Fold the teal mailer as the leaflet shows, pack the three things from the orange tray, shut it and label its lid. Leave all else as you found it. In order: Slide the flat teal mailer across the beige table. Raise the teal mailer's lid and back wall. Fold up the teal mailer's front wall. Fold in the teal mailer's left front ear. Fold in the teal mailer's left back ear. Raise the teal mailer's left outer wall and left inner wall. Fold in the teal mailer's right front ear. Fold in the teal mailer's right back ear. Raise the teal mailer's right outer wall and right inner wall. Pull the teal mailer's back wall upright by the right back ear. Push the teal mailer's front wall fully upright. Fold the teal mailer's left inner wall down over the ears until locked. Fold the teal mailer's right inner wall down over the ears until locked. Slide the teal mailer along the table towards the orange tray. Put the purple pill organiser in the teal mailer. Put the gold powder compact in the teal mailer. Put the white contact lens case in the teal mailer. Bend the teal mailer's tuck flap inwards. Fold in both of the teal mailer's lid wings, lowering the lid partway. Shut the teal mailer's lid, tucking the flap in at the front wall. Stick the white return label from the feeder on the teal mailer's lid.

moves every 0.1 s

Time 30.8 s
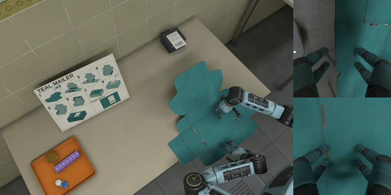C566 R601824372500600500419500442058t518463631i519537631m481537631r481463631e672791353 L602826316469584544451446569058t519537631i519463631m481463631r481537631e547777268

L500502500
hold
Ri500499501m500502501
Rt501500501
hold
L496501507
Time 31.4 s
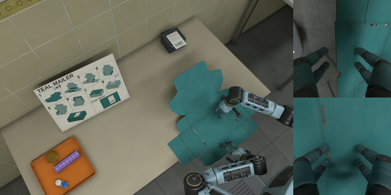C566 R601824372500600500419500442058t519463631i519537631m481536631r481463631e672790353 L602826316469584545451445568058t519537631i519463631m481463631r481537631e547777268

Rm500503501 L488503518501500500500
L485496522500500500500
Rt500499500 L489483516497500498500
Rm500503500r500501500 L492471511495500496500
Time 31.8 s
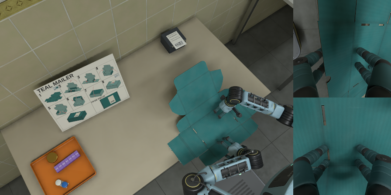C566 R601824372500600500419500442058t519463631i519537631m481536631r481463631e672790353 L598823322470585543451447569060t519537631i519461631m481461631r481537631e545775268

L490465514493500495500i500501500
L485468522490500493500i500503500
L481473529486500491500i500504500m500504500
Rm500503500 L478481534484500489500i500505500m500506500
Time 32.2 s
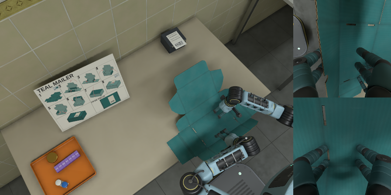C566 R601824372500600500418500442058t519463631i519537631m481537631r481462631e672790353 L592813329478593531447462576061t519537631i519459631m481459631r481537631e542768268

L477488536483500488500i500506500m500507500
Rr500502500 L476496537485500489500i500507500m500507500
R502510499i500499500 L477504536487500490500m500508499
L477515535489499492500i500507500m500509499
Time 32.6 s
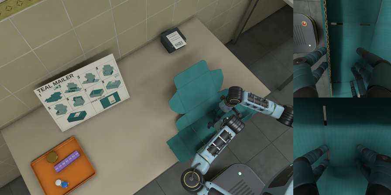C566 R601824372500600500418500442058t519463631i519537631m481538631r481462631e672790353 L584812341491599512443485581059t519537631i519461631m481461631r481537631e543765272

L478526534490499493500i500507500
Rr500502501 L488517518495500496500m500508500
L506492491505500503500i500506500
Rt500498501m500501501r500503501 L522480468514500509500
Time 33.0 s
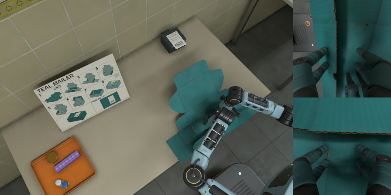C566 R601824372500600500418500442058t519463631i519537631m481538631r481462631e672790353 L582814344494599509443489581056t519537631i519465631m481464631r481537631e546766276

L531486455519500513500m500507500
L533488454518500512500
L531479460513500509500i500497500m500502500
Rm500500501 L524472467508500505500i500496500m500497500e498490502
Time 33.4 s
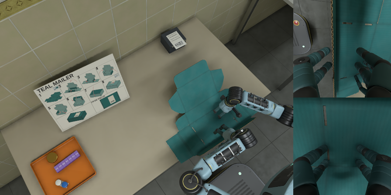C566 R601824372500600500419500442058t519463631i519537631m481538631r481462632e672790353 L593807329481594529446466577054t519537631i519467631m481469631r481537631e542766270

Rr500504500 L513474473i500496500m500495500e495483501
L494485476499500496500i500497500m500495500e485483481
L471496478494501489500e474488451
Rm500499500 L451502475490502481500m500498500e472493424
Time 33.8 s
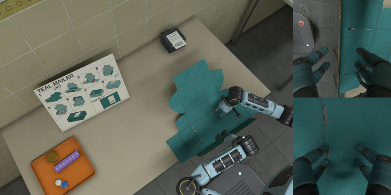C566 R601824372500600500419500442057t519464631i519537631m481538631r481462631e672791353 L589803321488596527444471578057t519537631i519463631m481464631r481537631e537761263

L436505470487502476500e477494408
Rt500497500 L438505470488502477500
Rm500499500 L451504477491502482500
Rr500505500 L470502486495502489500
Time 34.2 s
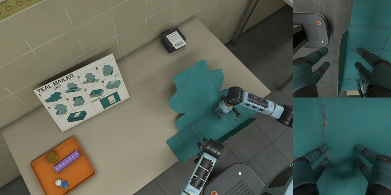C566 R601824372500600500419500442058t519463631i519536631m481537631r481462631e672791353 L570804311512598515442495581058t519537631i519463631m481463631r481537631e532758235

Ri500500501 L486501494497501495500
hold
Rr500506499
Rt499498500m500499500
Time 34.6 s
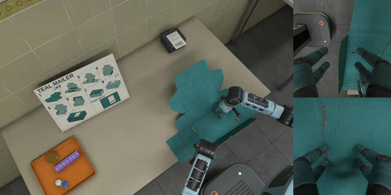C566 R601824372500600500419500442058t519463631i519536631m481538631r481463631e672790353 L567805310517598513442499582058t519537631i519463631m481463631r481537631e532757231

L501500501500500500500
Ri500500501r500504500
hold
L499509501
Ri500501501m500498501 L495524503499501500500
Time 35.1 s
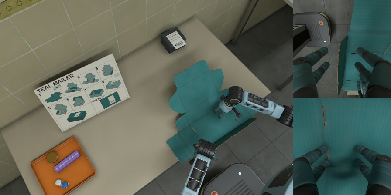C566 R601824372500600499418500442058t518463631i519536631m481538631r481463631e672791353 L566806310517598513442500582058t519537631i519463631m481463631r481537631e532757231

L492539505499502500500
L491547505500503500500
Rt500499501 L488543506
Rr500503501 L481530509501502501500
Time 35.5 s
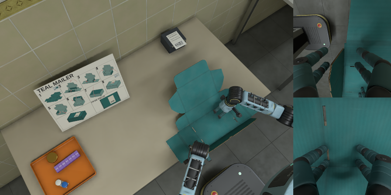C566 R601824372500600499418499442058t518463631i519536631m481537631r481463631e672791353 L562822312518598512445501583058t519537631i519463631m481463631r481537631e533762232

L477513515
Rm500498500 L478497521
Ri500502500 L482490526
L488487530
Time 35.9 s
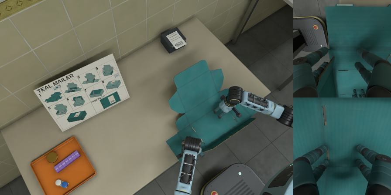C566 R601824372500600500418500442058t518463631i519536631m481537631r481463631e672791353 L554821319518598512446500584057t518537631i519463631m481462631r481537631e533763236

L495488532
L503488533
L512489530e504500531
Rr500503500 L520490526499500500500m500503500e504497529
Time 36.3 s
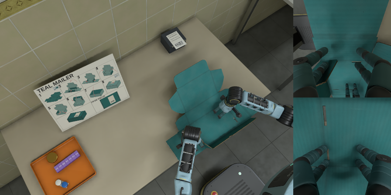C566 R601824372500600500419500442058t518463631i519536631m481537631r481463631e672791353 L556817330518598512446500584057t519537631i519463631m481461631r481537631e534764247

L526493521498500499500e505498527
Rt501499500i500503500 L531497516497500498500e507502525
Rm500497500 L533501510496500497500
L534505504496500497500m500502500
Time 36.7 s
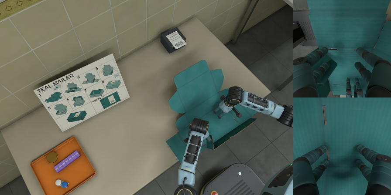C566 R601824372500600500419500442058t519463631i519537631m481538631r481463631e672790353 L566816335520598508446505584057t519537631i519463631m481464631r481537631e536764256

Ri500503501 L535510498495500497500
Rt500499501 L535516492495501497500
L519510495497500498500m500499501
L489494504502500501500
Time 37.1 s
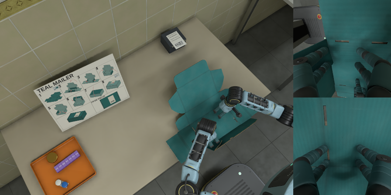C566 R601824372500600500419500442058t519463631i519537631m481537631r481463631e672790353 L576820334523597503446510584057t519537631i519463631m481465631r481537631e538767260

L463484505506499504500m500498501
L450485494508499505500m500498500
Rr500502500 L448490478507500505500
L448492465504501504500
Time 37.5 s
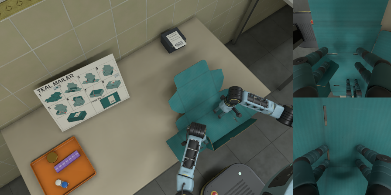C566 R601824372500600500419500442058t519463631i519537631m481537631r481463631e672790353 L558815330518598512446499584057t519537631i519463631m481463632r481537631e534764251

Rt500499500 L453493470501498498500
L461495487499490488500
L468499512498480474500
L471501533498470461500
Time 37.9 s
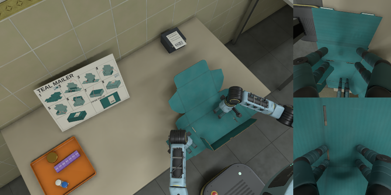C566 R601824372500600500419500442058t519463631i519537631m481537631r481463631e672790353 L545814327534593515435512575057t519537631i519463631m481463632r481537631e533762242

L472503545498463452500
L471504550499459447500
Rm500497501 L475504545499462452500
L482504534500471464500
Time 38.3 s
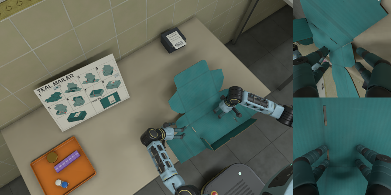C566 R601824372500600500419500442058t519463631i519537631m481537631r481463631e672790353 L535814344570559539429557541057t519537631i519463631m481463632r481537631e538769257

L490503521500482478500
L496502510500491490500
hold
Ri500504500
